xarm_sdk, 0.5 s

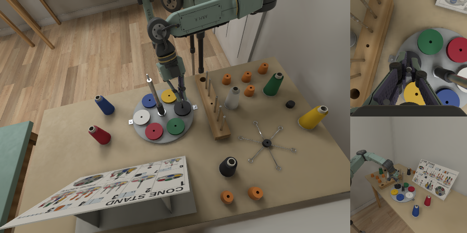R 651 -84 109, 41 11 -90, 25 -97 0, 7. Base. Camera 1044 -108 646, -50 -2 -87, 18 97 -13
arm.set_servo_cartesian([650.9, -83.6, 109.4, 179.9, -25.3, 14.8])
arm.set_gripper_position(48)
base.move(0.0, 0.0, 0.0)

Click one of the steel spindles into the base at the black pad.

arm.set_servo_cartesian([650.0, -84.0, 112.4, 179.8, -25.1, 14.7])
arm.set_gripper_position(155)
base.move(-0.2, -0.1, 0.0)
